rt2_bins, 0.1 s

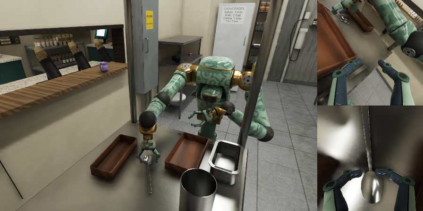R 597 -111 13, 37 20 -91, 49 -87 0, 18, tips 0 -17 83, 0 12 82. L 326 -30 86, 49 -80 -34, -61 -60 52, 26, tips 0 19 96, 0 -18 96. Camera 1070 160 525, -81 -39 -43, -44 90 1

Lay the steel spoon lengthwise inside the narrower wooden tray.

0 128 128 124 128 128 128 200 128 128 128 128 128 128 128 128 128 128 128 128 175 128 128 128 128 128 128
